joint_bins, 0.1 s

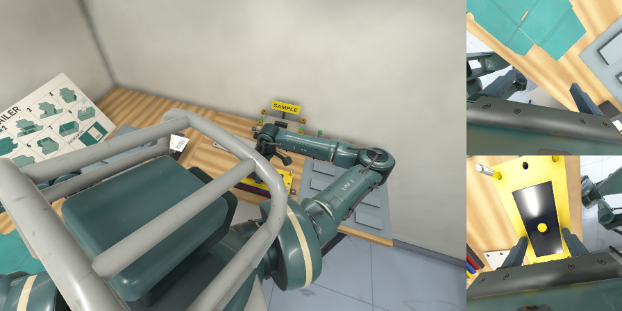R joints 93 73 -102 118 -94 82 -8, 382 -320 916, 0 0 -100, -81 59 0, 70. L joints 118 62 -112 135 -79 83 -26, 320 221 998, 0 0 -100, 100 -10 0, 110. Torso joints 393. Base. Camera -78 -51 1654, 60 -20 -77, -29 -96 2

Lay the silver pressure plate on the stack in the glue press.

131 125 131 124 132 132 127 163 128 128 128 128 128 128 128 255 128 128 128 128
